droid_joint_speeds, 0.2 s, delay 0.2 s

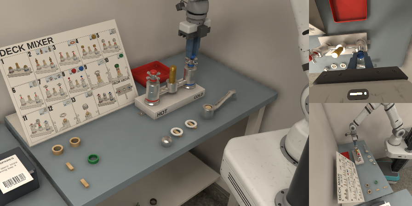R joints -13 32 101 0 48 -10, 587 124 168, -1 0 -100, 39 -92 0, 20. Torso joints 521. Camera -453 610 725, 78 -27 -57, -29 -95 4

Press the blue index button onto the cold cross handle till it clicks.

[0.00, 0.07, -0.01, 0.00, -0.06, 0.00, 0.89, -0.001]
